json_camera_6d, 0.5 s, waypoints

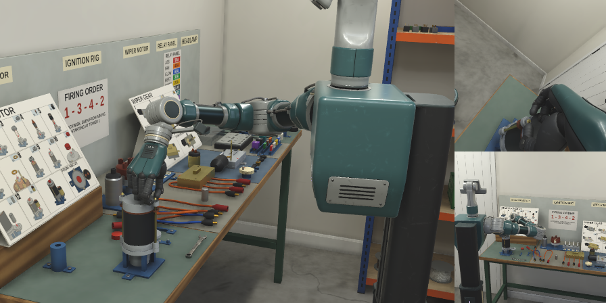R -175 121 1268, -3 96 29, -29 27 -92, 7, tips 18 32 106, 18 63 108, 6 44 74, -10 40 66, -22 39 59. Base. Camera 656, 4 -96 -28
{"arm": {"position": [-0.175, 0.121, 1.268], "rotation": [0.958, 0.107, -0.267, -0.287, 0.272, -0.919], "gripper": 0.007, "thumb": [0.018, 0.032, 0.106], "index": [0.018, 0.063, 0.108], "middle": [0.006, 0.044, 0.074], "ring": [-0.010, 0.040, 0.066], "little": [-0.022, 0.039, 0.059]}, "base": [0.000, 0.000, 0.000]}

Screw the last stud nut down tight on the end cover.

{"arm": {"position": [-0.171, 0.124, 1.264], "rotation": [0.823, -0.141, 0.551, 0.568, 0.255, -0.783], "gripper": 0.007, "thumb": [0.018, 0.032, 0.106], "index": [0.018, 0.063, 0.108], "middle": [0.006, 0.044, 0.074], "ring": [-0.010, 0.040, 0.065], "little": [-0.021, 0.039, 0.059]}, "base": [0.000, 0.000, -0.001]}
